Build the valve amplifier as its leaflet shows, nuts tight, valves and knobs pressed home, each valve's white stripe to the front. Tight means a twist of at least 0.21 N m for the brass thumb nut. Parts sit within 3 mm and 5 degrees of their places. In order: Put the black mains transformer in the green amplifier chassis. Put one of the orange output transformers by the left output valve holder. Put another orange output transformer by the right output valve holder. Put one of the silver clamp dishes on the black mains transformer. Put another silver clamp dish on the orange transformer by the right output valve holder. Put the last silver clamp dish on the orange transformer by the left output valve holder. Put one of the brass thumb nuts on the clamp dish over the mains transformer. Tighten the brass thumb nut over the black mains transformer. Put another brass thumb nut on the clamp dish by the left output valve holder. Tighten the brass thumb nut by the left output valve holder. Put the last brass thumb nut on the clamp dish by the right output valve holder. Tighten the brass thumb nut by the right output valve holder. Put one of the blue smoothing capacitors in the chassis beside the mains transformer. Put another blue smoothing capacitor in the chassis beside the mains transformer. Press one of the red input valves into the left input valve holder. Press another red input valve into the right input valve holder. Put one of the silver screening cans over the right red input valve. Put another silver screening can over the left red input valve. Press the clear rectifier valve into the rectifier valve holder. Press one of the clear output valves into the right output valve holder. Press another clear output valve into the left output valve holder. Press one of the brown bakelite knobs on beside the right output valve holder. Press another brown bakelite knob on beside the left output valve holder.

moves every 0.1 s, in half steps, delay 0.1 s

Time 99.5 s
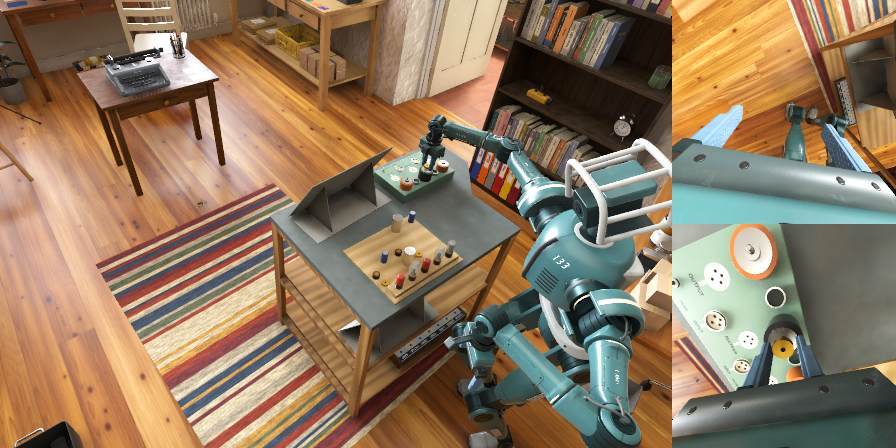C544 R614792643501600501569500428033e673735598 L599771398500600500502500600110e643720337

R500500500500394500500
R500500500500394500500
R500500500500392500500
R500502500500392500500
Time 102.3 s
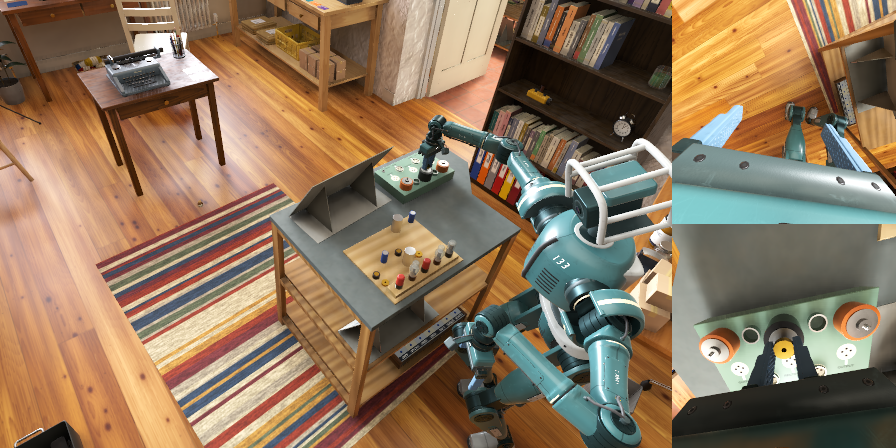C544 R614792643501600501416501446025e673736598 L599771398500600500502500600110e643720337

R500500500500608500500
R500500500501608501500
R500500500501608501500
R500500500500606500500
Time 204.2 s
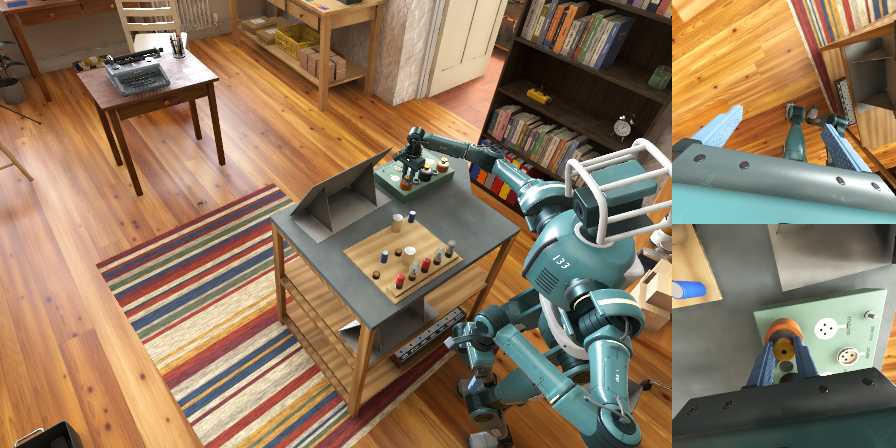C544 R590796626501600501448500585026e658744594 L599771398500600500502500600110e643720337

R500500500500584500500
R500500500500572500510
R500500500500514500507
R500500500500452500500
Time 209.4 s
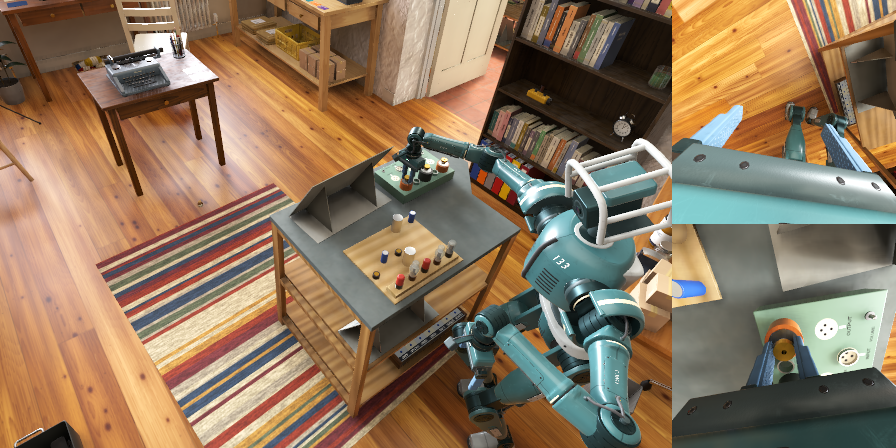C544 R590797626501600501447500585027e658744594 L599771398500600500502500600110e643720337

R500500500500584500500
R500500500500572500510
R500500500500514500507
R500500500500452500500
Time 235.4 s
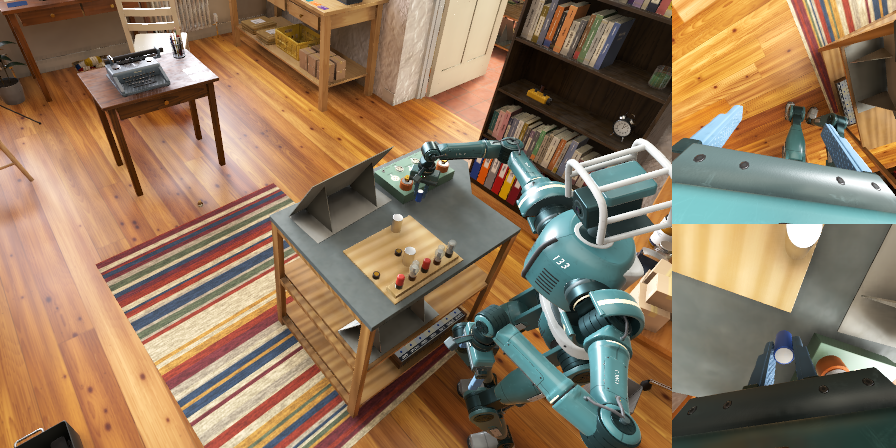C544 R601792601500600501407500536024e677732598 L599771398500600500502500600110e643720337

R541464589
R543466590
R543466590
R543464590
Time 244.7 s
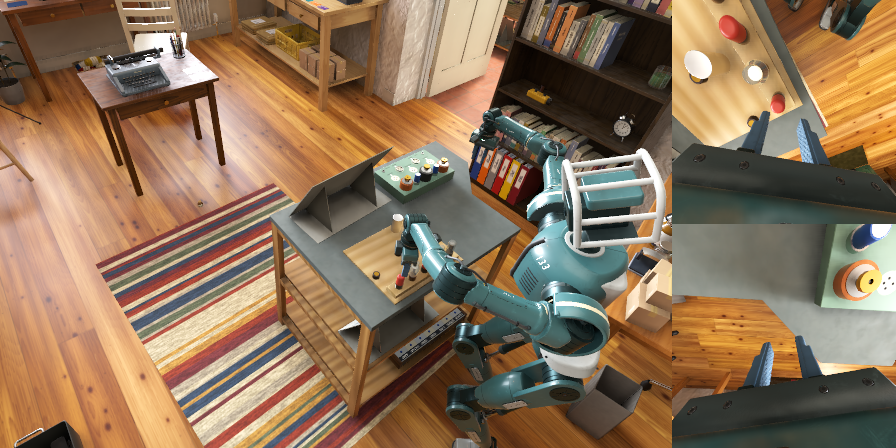C544 R670786651500600500420500560032e708729586 L570790494500600500496500400039e580714422

L500522500
hold
L500500500
hold
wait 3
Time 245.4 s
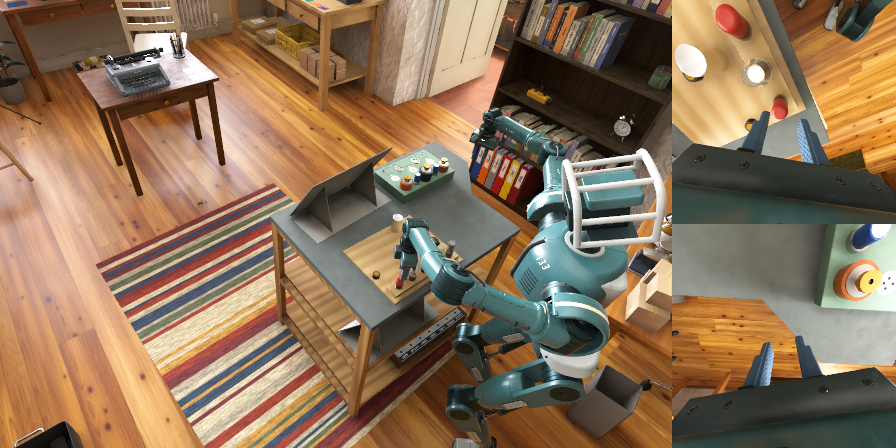C544 R670786651500600500420500560032e708729586 L570792494500600500496500400039e580715423

L500518506501500499500
L501538511
L499552510
L500552506
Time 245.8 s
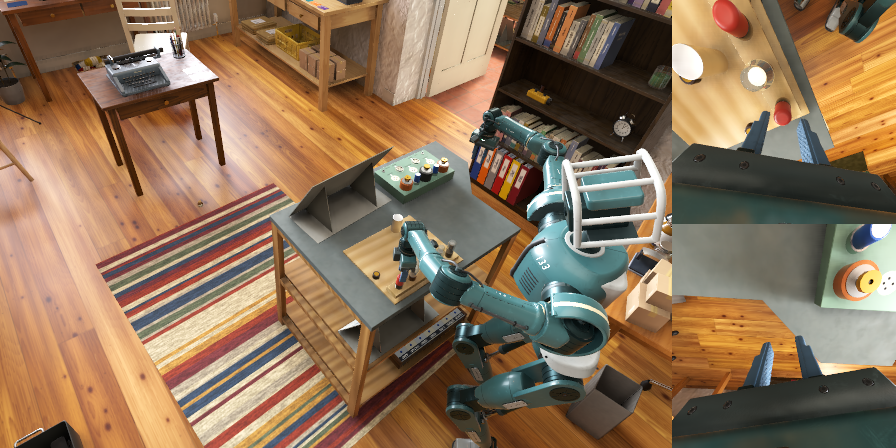C544 R670786651500600500420500560032e708729586 L570798495501600501496501400039e580718424

L500542500
L501530499
L500518500
hold
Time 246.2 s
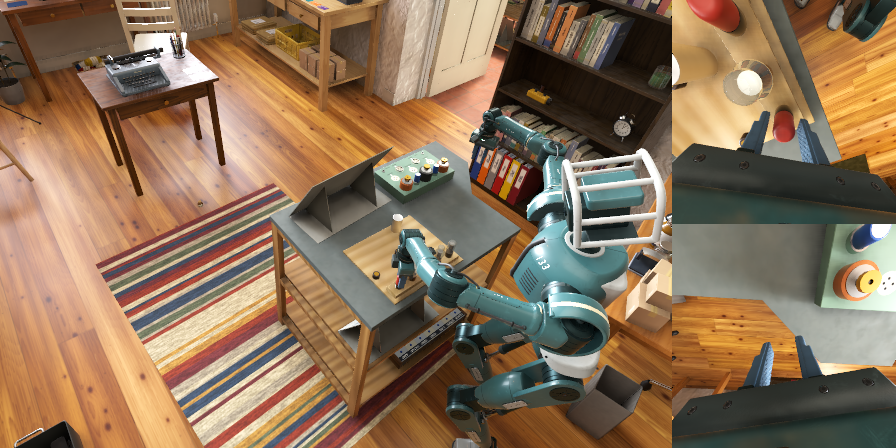C544 R670786651500600500420500560032e708729586 L570806495501600501496501400039e579723426

L500500500
L503498500500500500478
L500498500
hold
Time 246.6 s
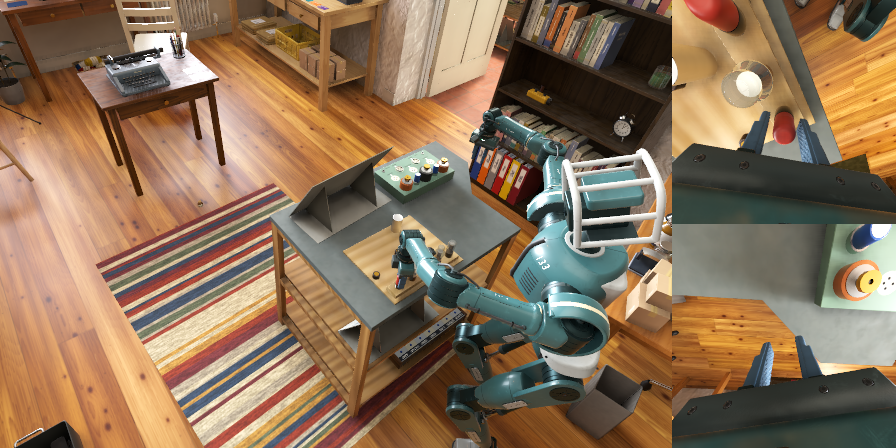C544 R670786651500600500420500560032e708729586 L570806496500600501496501400034e579723426

hold
hold
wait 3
R500468500 L501472499
R500434500 L501444493
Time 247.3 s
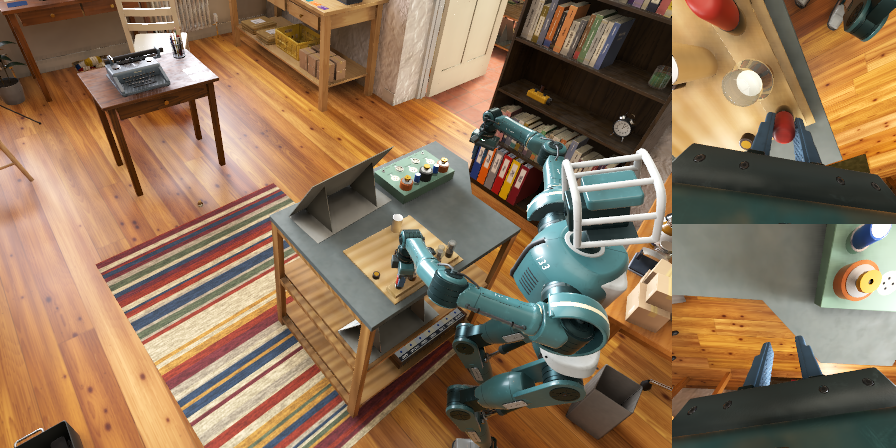C544 R670785651500600500420500560032e708729586 L570806495501600501496501400025e579722426

R501412501506500503500 L507438463
R500410503514500505500 L513450429
R497422506526498507500 L518456411
R496440507533498511500 L521462406e503456408
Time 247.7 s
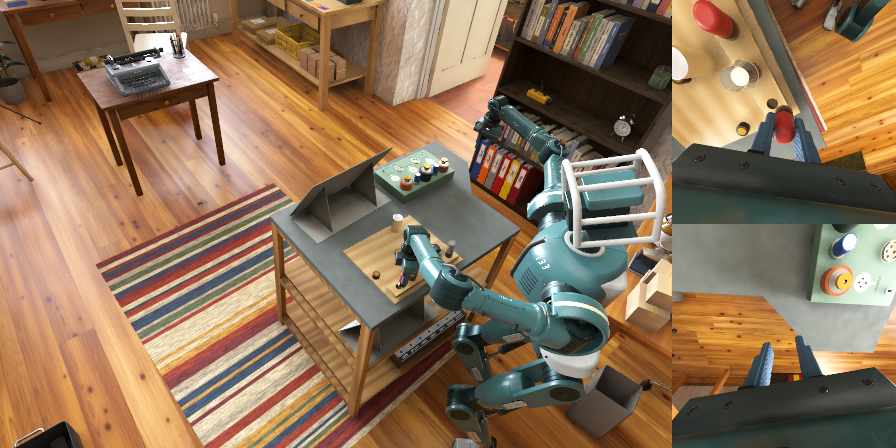C544 R670769652498600505420495560032e709727585 L572795488500600501496501400025e578715417

R498452509535498512500 L521464406e510460406
R498452509533496514500 L519464404e515468406
R495450506533494514500 L519466404
R491450498533492514500 L519466404
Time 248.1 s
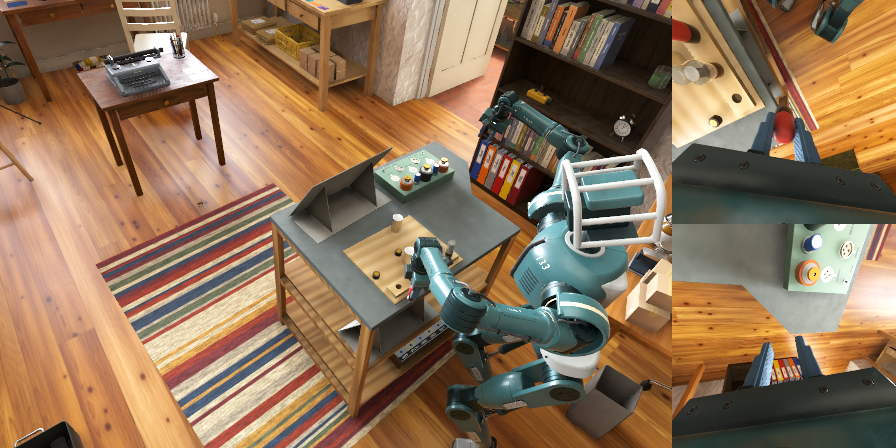C544 R669757654490595530420474554032e721718579 L575786467500600501496501400025e580706396

R479452470528490514500 L521464403
R463458440518488516507 L521464403
R453474415502488513500e531496477 L519466404
R450490403489490509500e516500488 L519466404
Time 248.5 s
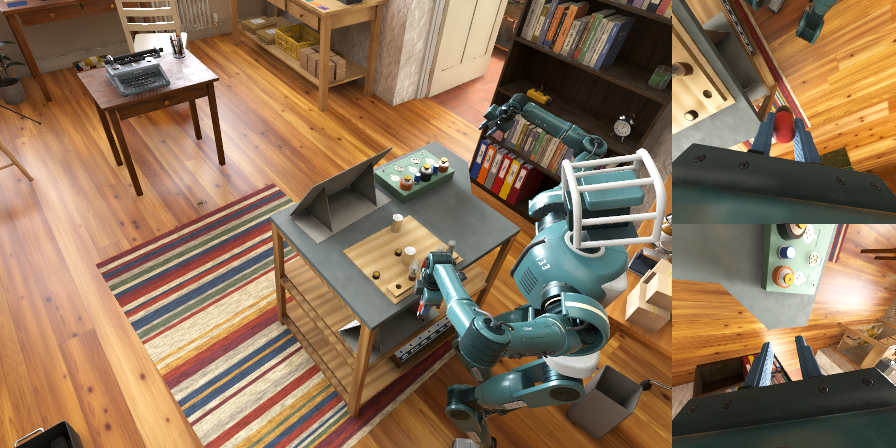C544 R664747647478585548420456541032e732714572 L579779446500600501496501400025e586703374

R447498401483492506500e507502495 L521464406
R448502399482492505500e499502501 L521464406
R450502398482490505500e496506504 L518468408
R450502398479490505500 L517472416
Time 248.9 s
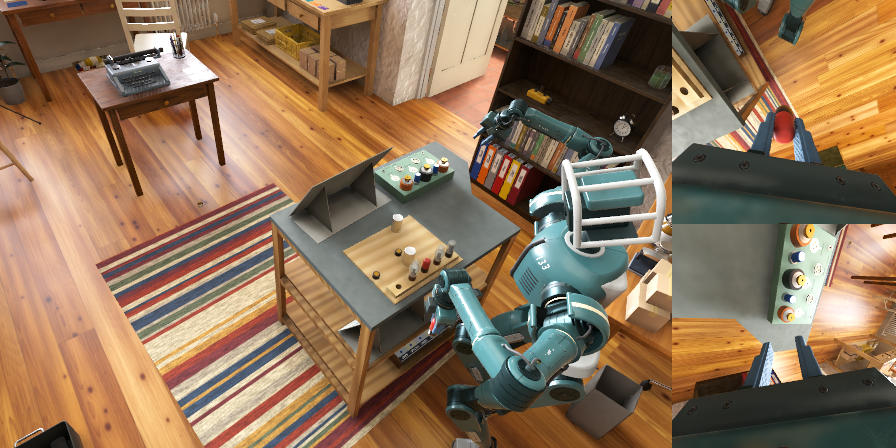C544 R651746623469588536420455540039e734714570 L584770423500600501496501400025e602708348

R448502396479492505500 L514478437497498497500
R450502398480492504500 L508484459
R448502399480490504500 L503492479
R448502399480490504500
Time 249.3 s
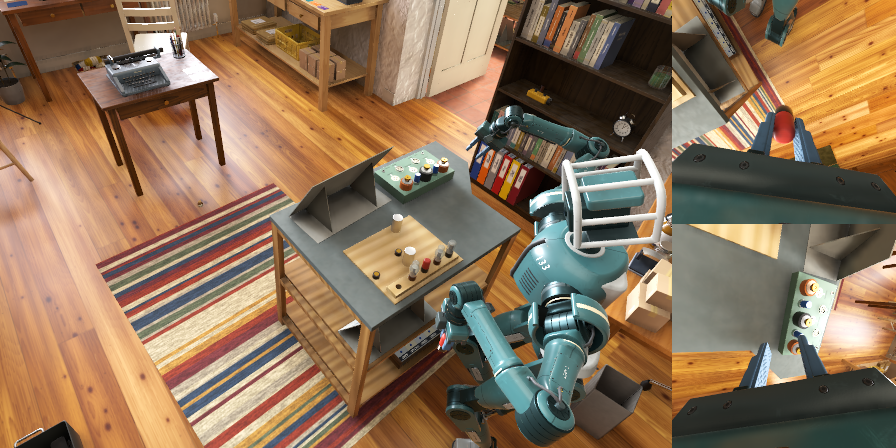C544 R640746601463590522420457541039e730715573 L586766411500600501497501400025e610714340

R450502398480490504500e459524530
R450502398480490504500
R450500398480490504500
R450500398479490502500
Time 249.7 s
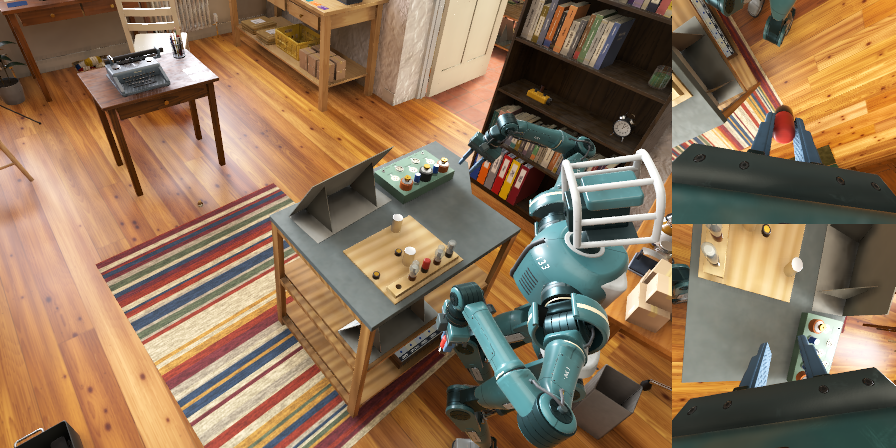C544 R628746579459591506418460541039e720721580 L586766411501600500497500400025e610714340

R451500399479490502500
R451500399480490501500
R451500399482490502500e387564527
R448500399480490504500e384554511
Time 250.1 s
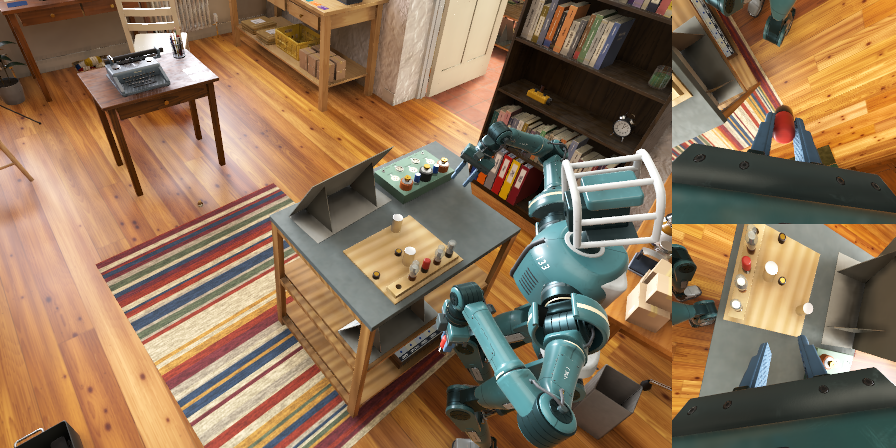C544 R617746557458590490416465540039e698734588 L586766411500600500497500400025e610714340

R451498399480490501500e387546503
R452500398480490501500
R451500399480490501500
R451500399482488499500
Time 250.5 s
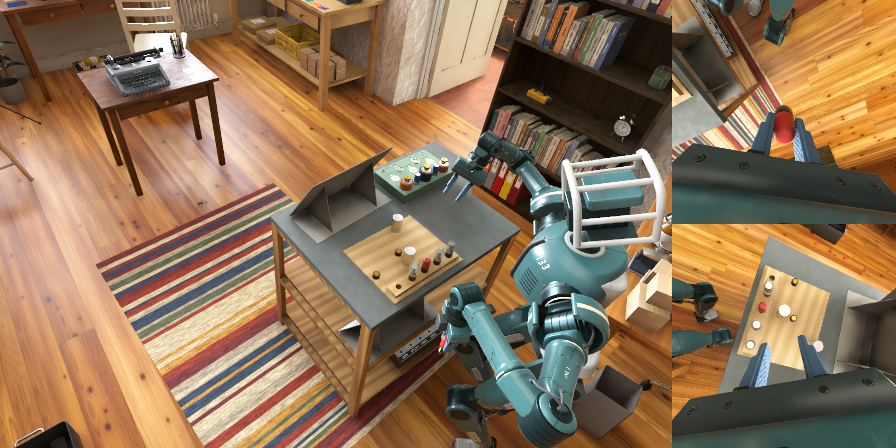C544 R605746535458587474413469539039e673742587 L586766411501600500497500400025e610714340

R454510402488486495500
R459522409495486490500
R473536438509488484500
R489548471522490479500e443488473
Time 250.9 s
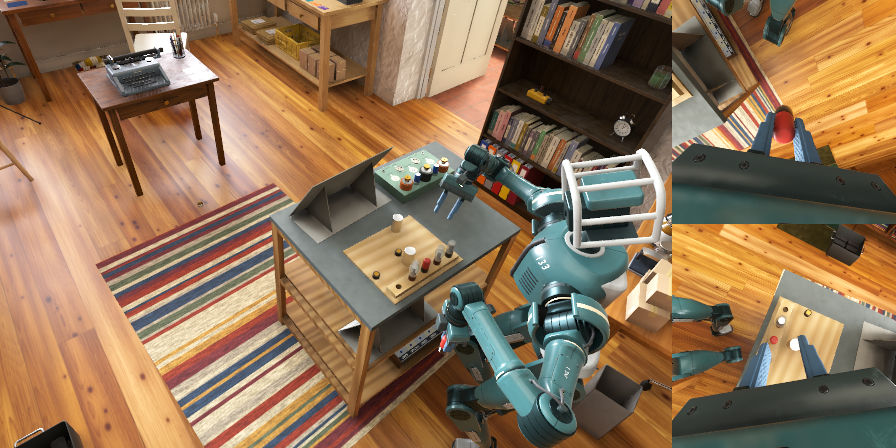C544 R595749515466587465408477532039e652745580 L586766411501600500497500400025e610714340

R501552493526492477500e468472487
R504550504529494477500e477462493
R505548507529496477500e475456488
R506548505529496477500e475458488
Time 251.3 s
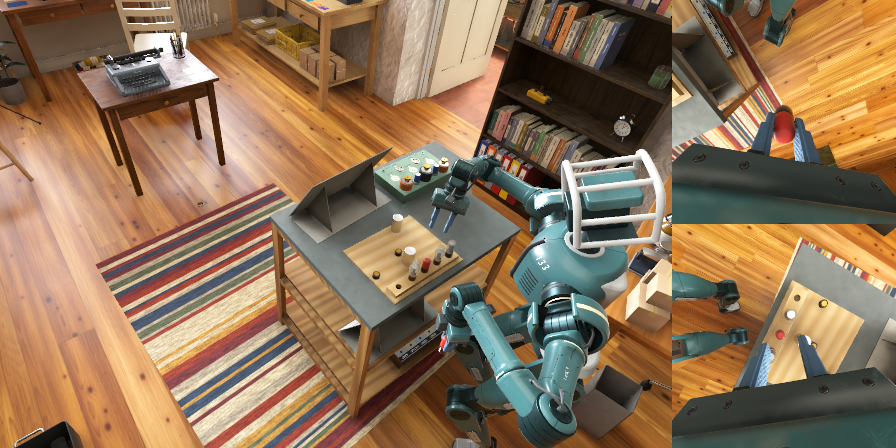C544 R595760513484597482403488523039e645738577 L586766411501600500497500400025e610714340

R507560507526498477500e478466486 Le501498499
R506572505522498482500e480478487
R502582504512500489500e491504492
R500588503
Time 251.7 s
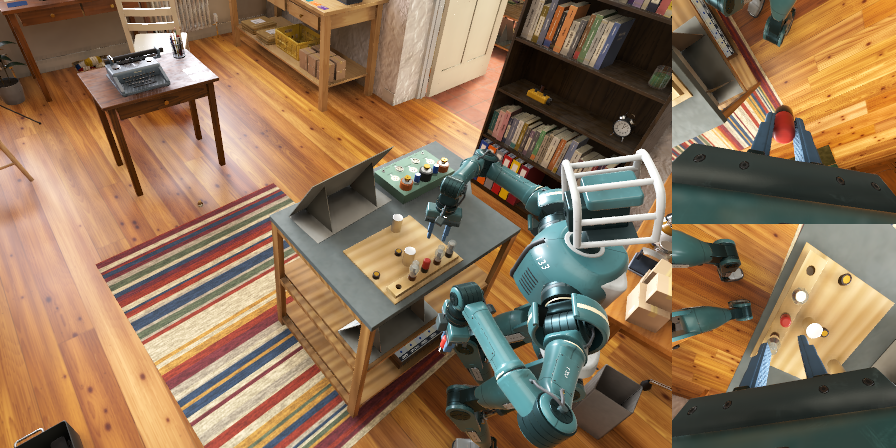C544 R596772515498600498402499521039e641733575 L586765411501600500497500400025e610714340

R500572500500500500500
R501550499
R501522499
R500508500
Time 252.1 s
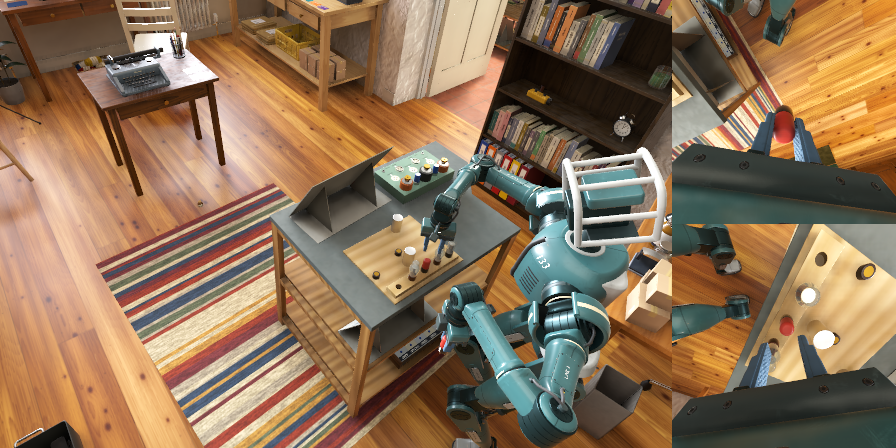C544 R597788515500600500402500521039e642739574 L586766411501600500497500400025e610713340

hold
hold
R500498500
hold
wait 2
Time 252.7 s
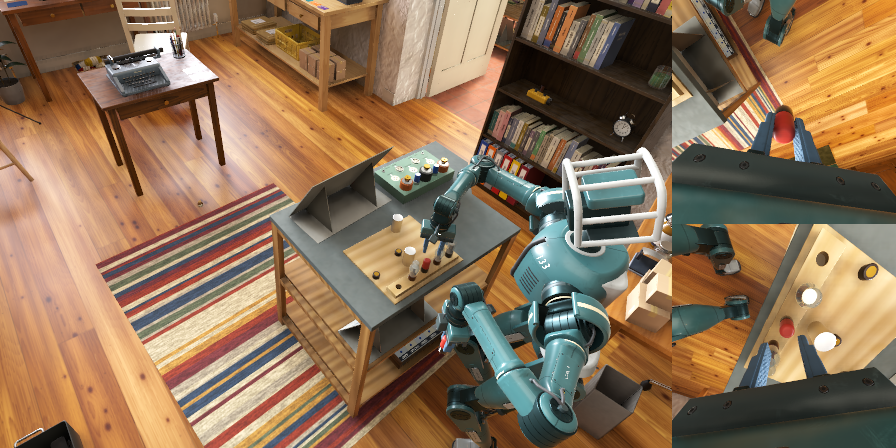C544 R597788515500600500402500521039e642739575 L586766411501600500497500400025e610713340

R497528500
R492556500501500501500
R492568500
R494564500
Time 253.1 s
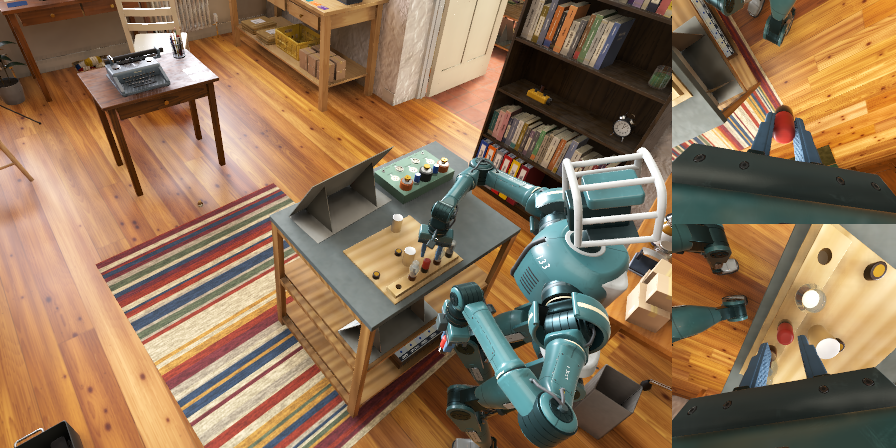C544 R595796515500600501402500520039e642742574 L586766411501600500497500400025e610713340

R499554499
R500540500
R500522500
hold
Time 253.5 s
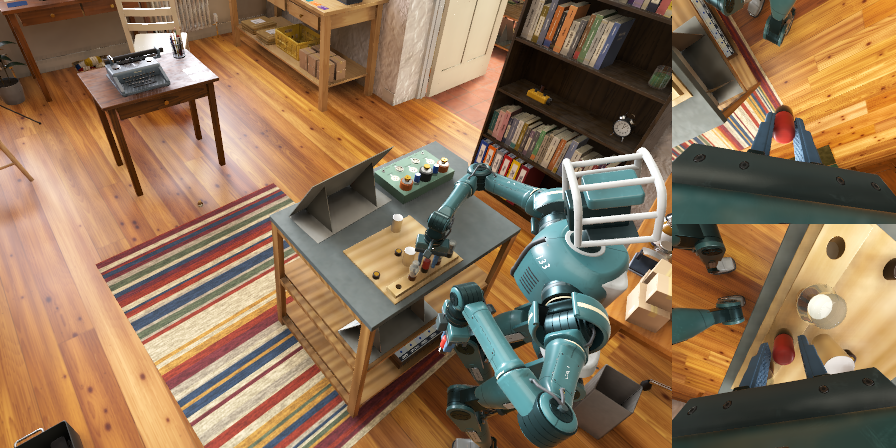C544 R595807515500600501402500520039e642748573 L586766411501600500497500400025e610713340

hold
R500498500500500500478
hold
hold
hold
